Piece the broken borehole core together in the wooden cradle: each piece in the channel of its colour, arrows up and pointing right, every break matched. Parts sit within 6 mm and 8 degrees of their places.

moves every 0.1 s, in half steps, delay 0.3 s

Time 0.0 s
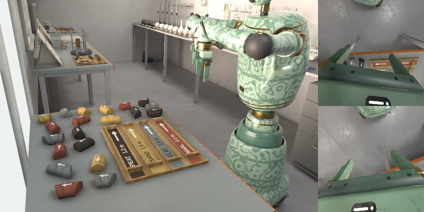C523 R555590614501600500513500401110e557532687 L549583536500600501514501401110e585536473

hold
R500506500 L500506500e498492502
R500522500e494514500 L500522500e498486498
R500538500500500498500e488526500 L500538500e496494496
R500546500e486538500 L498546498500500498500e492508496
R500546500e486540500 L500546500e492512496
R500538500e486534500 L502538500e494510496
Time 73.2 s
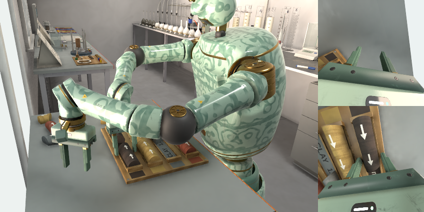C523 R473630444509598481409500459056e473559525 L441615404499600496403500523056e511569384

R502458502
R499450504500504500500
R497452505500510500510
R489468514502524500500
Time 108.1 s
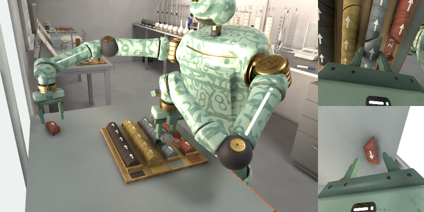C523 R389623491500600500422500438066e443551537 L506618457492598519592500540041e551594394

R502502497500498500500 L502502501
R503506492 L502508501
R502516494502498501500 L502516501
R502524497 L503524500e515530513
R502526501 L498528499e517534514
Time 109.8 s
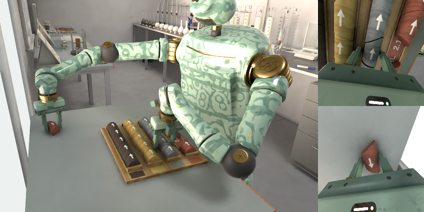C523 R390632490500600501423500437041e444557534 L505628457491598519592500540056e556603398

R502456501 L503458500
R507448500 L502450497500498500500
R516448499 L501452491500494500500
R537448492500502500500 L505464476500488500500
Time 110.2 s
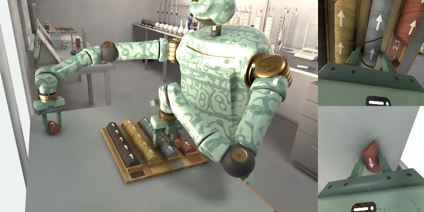C523 R390631490500600501423500437041e443556535 L505626457491598519592500540056e555601398

R563454488498504499500 L511478461500480500500
R593470483498504499500 L515488442500472500500e546490467
R616488480501506498500 L515496427500466500500e560496464
R627498478501508498500 L519500422500462500500e568494463
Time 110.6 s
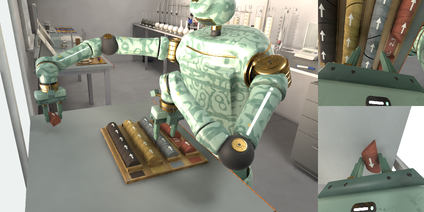C523 R393620489499600500422500437041e443548540 L506617454490598518590501544056e553592392

R628500476500508497500 L518500420500460500500e569490466
R627498478500508497500 L518498420500462500500e568488470
R628498479501508498500 L518498420500462500500e566488476
R628498476500508500500 L518498420498460499500
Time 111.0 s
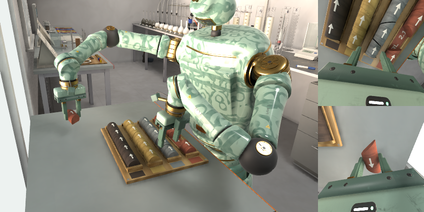C523 R420616484499600500419499441041e444541550 L510615437485598515573500568056e569590383

R628500476498508499500 L518500420498462499500
R627500478500506497500e502494460 L517500421499462502500
R627500478500506497500e504494446 L519500422499462502500
R626498475501508498500 L516500433498468499500
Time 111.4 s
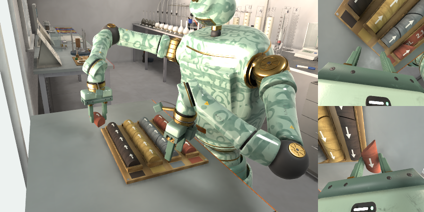C523 R444616480499600500416499446041e444539549 L513615421482598511553500585056e580588379

R628500476501508498500 L514500446498474499500
R627500478500508497500 L508498461500480500500
R630500477498508499500 L506498475500488500500
R628500476498506499500
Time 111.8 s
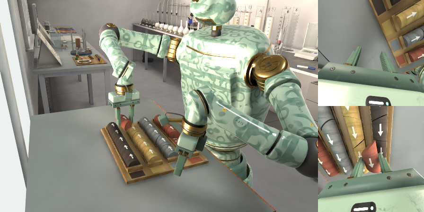C523 R474616474499600501413500451041e445538534 L517615403480598505526500597056e594584376

R625500477500506497500
R607504481500506497500 L502498501
R589510485501506498500
R563514488
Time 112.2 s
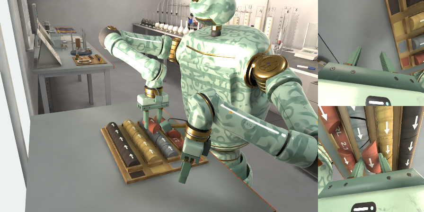C523 R498616470499600500411499455041e449540518 L518615399480598504518500598056e596583376

R542512493498502499500
R520506497
hold
R502498501
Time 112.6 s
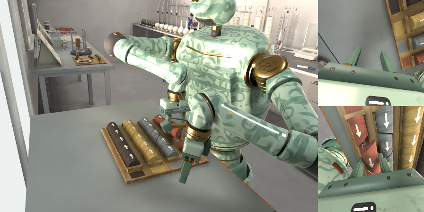C523 R518618466499600501409500459041e458543502 L518615398480598504518500598056e596583376

R502498501
hold
R500502503
R502508504500502500500
R502516504
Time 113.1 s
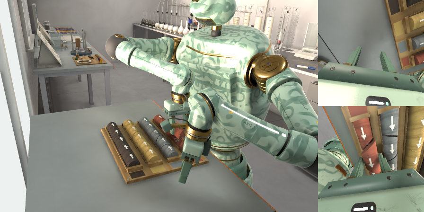C523 R520619466500600500409500459041e459545500 L518615399480598504518500598056e596583376

R502524501
R503526502
R506524505
R508520503
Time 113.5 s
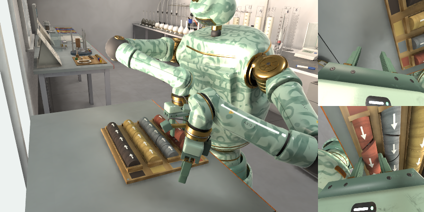C523 R520622467500600500408500460041e459546500 L518615399480598504518500598056e596583376

R503514502
R502510501
R500506500
R500504500
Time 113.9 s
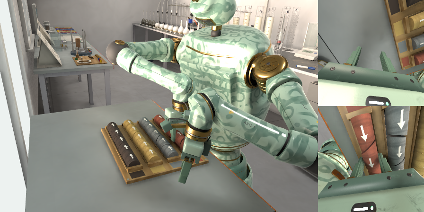C523 R521628467500600500408500460041e460550498 L518615399480598504518500598056e596583376

R502502501500500500515
R500502503
hold
hold
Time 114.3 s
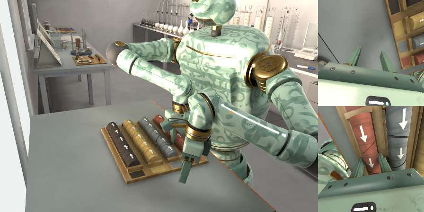C523 R521629467500600500408500460043e460551498 L518615399480598504518500598056e596583376

R500494500
R502478501
R502460501
R496450502
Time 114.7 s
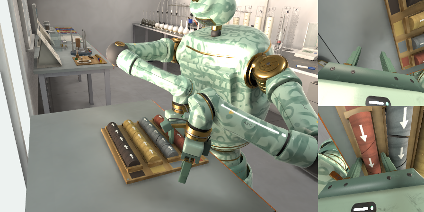C523 R521629467500600500408500460056e460551498 L518615399480598504518500598056e596583376

R489452509
R469464522
R447478536
R420488553
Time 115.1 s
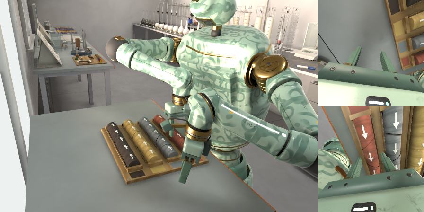C523 R520619468500600500408500460056e458545501 L518615399480598504518500598056e596583376

R402496568
R396500576
R401500576
R404498579
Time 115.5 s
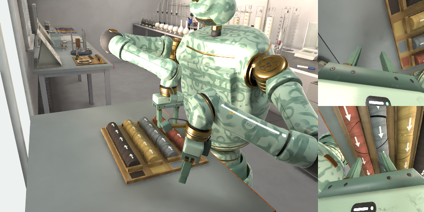C523 R504616479500600500408500460056e448541521 L518615399480598504518500598056e596583376

R406500583
R411500586
R413500590
R417498591
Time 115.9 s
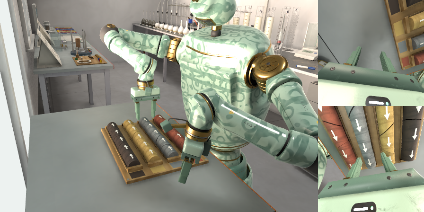C523 R485616494501600500408501460056e444540546 L518615399480598504518500598056e596583376

R423500590
R433500583
R447500568
R461500548e535534550
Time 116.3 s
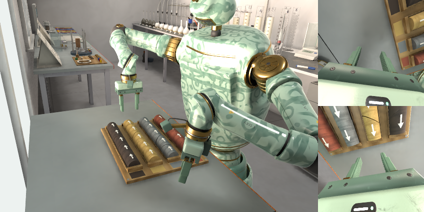C523 R466616513501600499408501460056e450542579 L518615399480598504518500598056e596583376

R475500531
R488500516 L500500500
hold
hold
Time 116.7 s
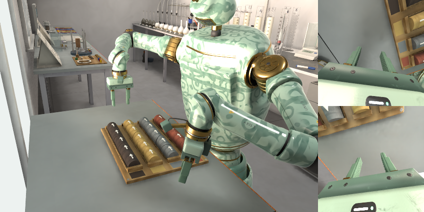C523 R455616527501600500408501460056e461551598 L518615399480598504518500598056e596583376

hold
hold
hold
hold
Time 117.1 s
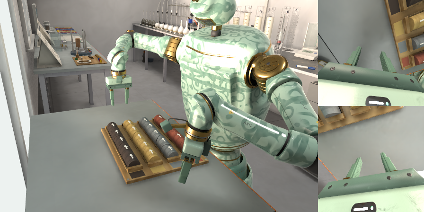C523 R455616527500600500408500460056e462551599 L518615399480598504518500598056e596583376

hold
hold
hold
hold
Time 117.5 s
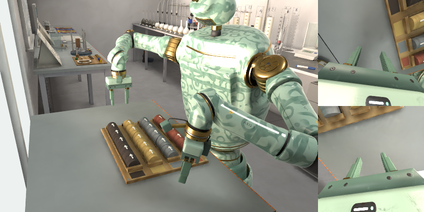C523 R455616527500600500408500460056e461551598 L518615399480598504518500598056e596583376

hold
hold
hold
hold
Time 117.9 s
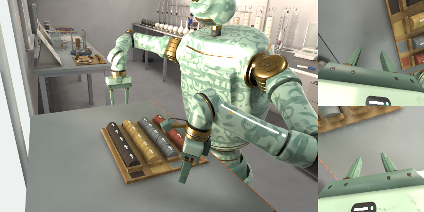C523 R455616527500600500408500460056e461551598 L518615399480598504518500598056e596583376

done
